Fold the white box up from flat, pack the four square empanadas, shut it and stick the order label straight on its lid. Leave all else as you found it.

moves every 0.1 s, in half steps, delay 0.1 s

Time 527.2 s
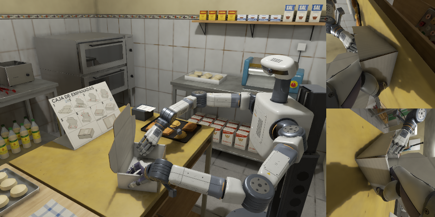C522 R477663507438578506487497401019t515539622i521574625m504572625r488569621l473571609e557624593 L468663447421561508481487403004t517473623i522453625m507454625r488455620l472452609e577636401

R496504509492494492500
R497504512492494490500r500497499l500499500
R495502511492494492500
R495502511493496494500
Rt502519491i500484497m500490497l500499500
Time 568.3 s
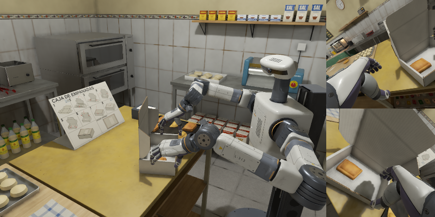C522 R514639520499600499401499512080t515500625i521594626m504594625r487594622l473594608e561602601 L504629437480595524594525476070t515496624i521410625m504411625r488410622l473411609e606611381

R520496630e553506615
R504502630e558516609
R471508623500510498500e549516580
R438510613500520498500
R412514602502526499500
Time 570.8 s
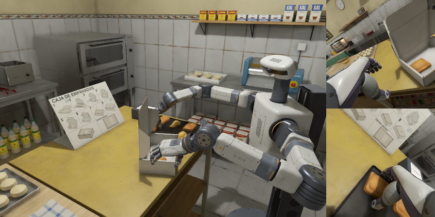C522 R486666582500600500409500541080t515500625i521594626m504594625r487594622l473594608e573619626 L504629437480595524594525476070t515496624i521410625m504411625r488410622l473411609e606612381

Rt500511500i500490500m500488500r500489500l500488502
Rm500488500r500489500l499487501
Rt500510500i500490500m500488500r500489500
Rt500501500i500502500m500500499r500501500l499502499
Rt500507500i500501500m500500499r500500499l500505500
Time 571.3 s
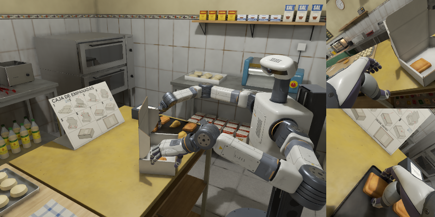C522 R486666582500600500409500541064t516505625i521585626m504583626r487583622l472580609e573619626 L504629437480595524594525476070t515496624i521410625m504411625r488410622l473411609e606612381

Rt499513500i500499500
Rt499514500i500495500m500497500r500498500
Ri500494500m500495500l500499500
Rt500511499
R500498500m500494499
R500490500
R500476500
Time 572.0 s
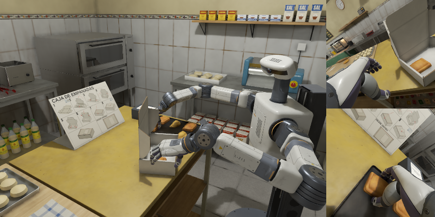C522 R486665582500600500409500541063t516508624i521586626m504585625r487585622l472583609e573619626 L504629437481595524594525476070t515496624i521410625m504411625r488410622l473411609e606612381

R500450500e499474498
R500426498e499460496
R506414493
R516418483500498498500
R535436465500490498500
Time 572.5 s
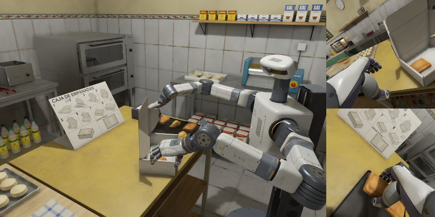C522 R487649581500600500409500541063t516508624i521586626m504585625r487585622l472583609e573610625 L504630437481595524594525476070t515496624i521410625m504411625r488410622l473411609e606611381

R554460447500484500500
R567478434500480500500
R575486425500478500500e507486506
R578490422500478500500
R577492420500478500500
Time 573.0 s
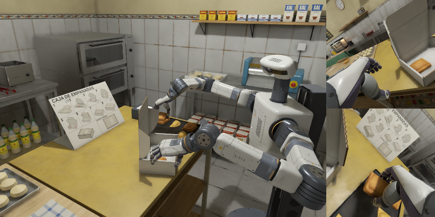C522 R503641565500600500403500526063t516508624i521586626m504585625r487585622l472583609e574607627 L504629437480595524594525476070t515496624i521410625m504411625r488410622l473411609e606611381

R567492417499480498500
R555492415499482498500
R531496407500488500500t499512500m501496500e465486447
R507500401e456484426
R483502397e453488413
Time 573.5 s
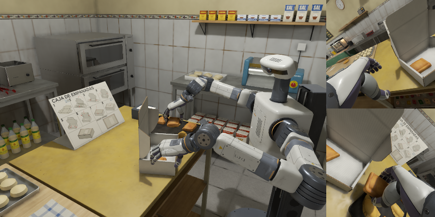C522 R517640542500600500401500511063t516508625i521586626m504585625r487585622l472583609e567604615 L504629437480595524594525476070t515496624i521410625m504411625r488410622l473411609e606611381

R467504398499500498500e455490403
R450506406
R439508418
R438518440
R443528462
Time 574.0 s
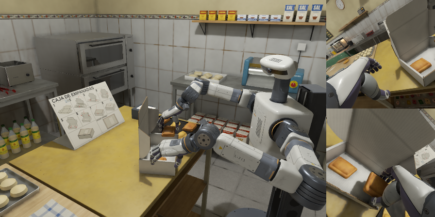C522 R505641517501600500401501511063t516508625i521586626m504585626r487585622l472583609e558604591 L504629437480595524594525476070t515496624i521410625m504411625r488410622l473411609e606611381

R465520483
hold
hold
R501500502500500502500
hold
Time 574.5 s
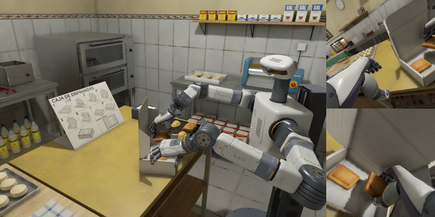C522 R499645514501600500401501511063t516508625i521586626m504586626r487585622l472583609e557606588 L504629437480595524594525476070t515496624i521410625m504411625r488410622l473411609e606611381

R500506500
R500534500
R500566500e496528501
R498582501e497538505
R498578501e497536503
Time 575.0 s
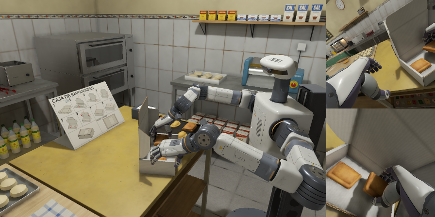C522 R499654514500600500401500511063t515508625i521586626m504586626r487585622l472583609e556611589 L504629437480595524594525476070t515496624i521410625m504411625r488410622l473411609e606611381

R500558500
R502536500
R502514500
hold
hold
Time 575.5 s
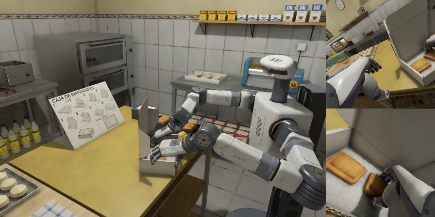C522 R499666514500600500401500511063t515508625i521586626m504586626r487585622l472583609e556616589 L504629437480595524594525476070t515496624i521410625m504411625r488410622l473411609e606611381

R500500500t499506500i500497500m500498500r500499500
Rt501500500i500499500m500499500r500499500
Rt500498500i500502500m500502500r500502500l500502500
Rt500496500i500505500m500505500r500505500l500505500
Rt499494500i500508500m500509500r500510500l500509499
Rt499494500i500506500m500507500r500508500
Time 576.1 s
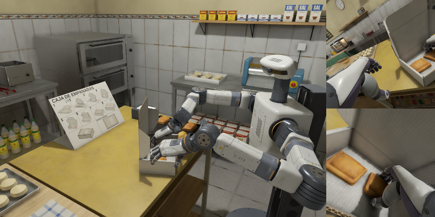C522 R499666514500600500401500511075t515502625i521592626m504592626r487592622l472590609e556616589 L504629437480595524594525476070t515496624i521410625m504411625r488410622l473411609e606611381

Rl500505498
Rt500499500l500504499
hold
Rl500501500
R500484500l500501500
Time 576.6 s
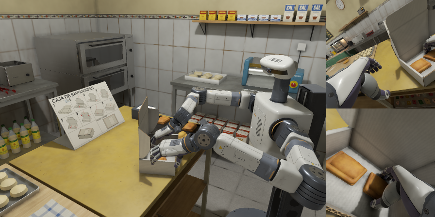C522 R499666514500600500401500511079t515500625i521594626m504594626r487595622l472595607e556616589 L504629437480595524594525476070t515496624i521410625m504411625r488410622l473411609e606611381

R502454499
R508426502
R515412506
R531418518e511454523
R556432534e516456543
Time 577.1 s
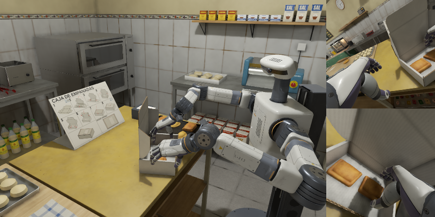C522 R503648516500600500401500511079t515500625i521594626m504594626r487595622l472595607e557607591 L504629437480595524594525476070t515496624i521410625m504411625r488410622l473411609e606611381

R569448554
R568458570
R554472591
R539488614
R533500629500506498500e562508611
